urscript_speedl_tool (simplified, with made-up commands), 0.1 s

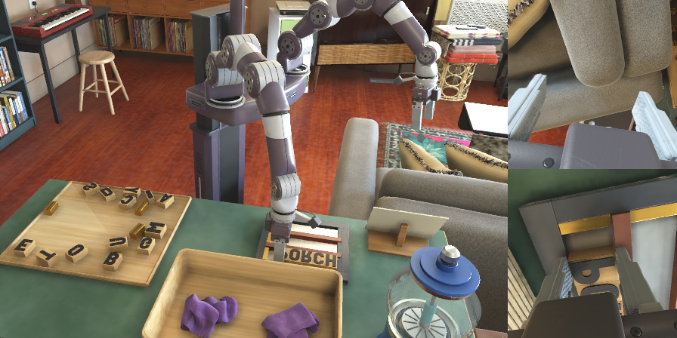R 101 857 918, 0 100 -1, 18 1 98, 49. L 584 637 1327, 12 99 -10, -64 0 -77, 94. Base. Camera 895, 2 54 84, 100 -3 0

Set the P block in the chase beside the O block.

right: speedl(in_tool([0.000, 0.000, 0.000, -0.01, 0.02, 0.01]), a=5)
right: rq_move(83)
left: speedl(in_tool([0.000, 0.000, 0.000, 0.00, 0.00, 0.00]), a=5)
left: rq_move(0)
set_base([0.000, 0.000, 0.00])
